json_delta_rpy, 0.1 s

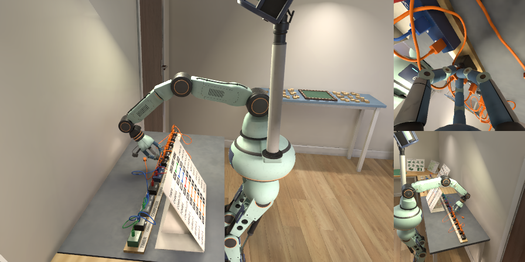R 473 31 65, -63 -9 -77, 42 -88 -23, 6, tips 0 -15 146, 2 1 143, -14 8 146. Base. Camera 173 1377 843, 7 -91 -41, -99 -9 4

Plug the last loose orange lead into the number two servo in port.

{"arm": {"grip": 0.00, "thumb": {"thumb_x": 0.0, "thumb_y": 1.6, "thumb_z": -1.0}, "index": {"index_x": -1.7, "index_y": -1.0, "index_z": -1.5}, "middle": {"middle_x": 1.6, "middle_y": -1.4, "middle_z": -1.5}}}
